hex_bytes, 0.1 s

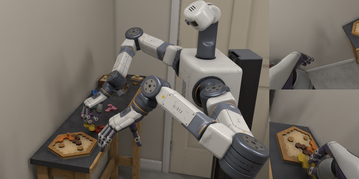R -185 739 1422, -13 99 -7, -89 -15 -43, 4, tips 15 37 124, 24 55 125, 7 57 126, -10 41 60, -21 41 54. L -33 582 967, 0 100 0, 99 0 11, 96, tips 15 12 123, 21 -106 124, 4 -106 125, -13 -107 122, -28 -104 102. Base. Camera 1672, 1 38 93, 100 -2 0

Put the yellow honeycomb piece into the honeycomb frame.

84887F8157DA801670FFF800800800800800800800800800800800800800800800800800800800800800000800800800800800800800800800800800800800800800800800800
